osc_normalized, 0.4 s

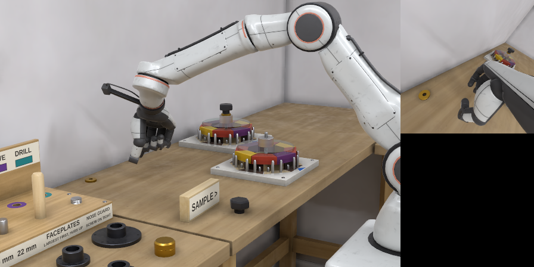R 793 -1 50, 22 8 -97, 40 -91 1, 24, tips 24 35 155, 23 100 158, 9 62 105, -14 57 94, -30 56 84. Base. Camera -227 1308 503, 52 -83 -22, -85 -53 -1

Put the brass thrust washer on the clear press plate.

[0.440, 0.406, -0.185, 0.031, -0.086, -0.143, 0.66, -0.001, -0.028, 0.006, 0.001, 0.002, -0.011, 0.000, 0.000, 0.007, -0.002, -0.001, 0.014, 0.001, 0.000, 0.006, 0.000, 0.000, 0.000]
